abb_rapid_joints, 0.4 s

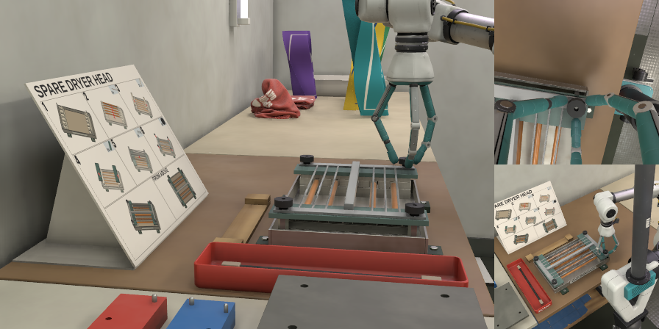R joints 111 49 -90 129 -76 93 98, 355 -120 68, 0 0 -100, -95 31 0, 32, tips 0 -22 199, 18 11 199, -21 11 200. Torso joints 253. Camera 368 1149 325, 22 -95 -21, -97 -23 0
MoveAbsJ [111.2,48.9,-89.6,128.6,-76.0,93.1,98.3], vmax, fine, tool0;
g_MoveTo 31.9;
Set_thumb [0.0,-21.9,199.2];
Set_index [18.5,11.2,199.3];
Set_middle [-20.7,11.0,199.6];
Set_torso [252.8];

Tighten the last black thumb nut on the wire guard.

MoveAbsJ [107.6,48.5,-85.2,128.6,-76.9,95.9,34.9], vmax, fine, tool0;
g_MoveTo 33.3;
Set_thumb [0.0,-22.9,199.3];
Set_index [19.5,11.3,199.3];
Set_middle [-21.0,11.3,199.6];
Set_torso [251.8];
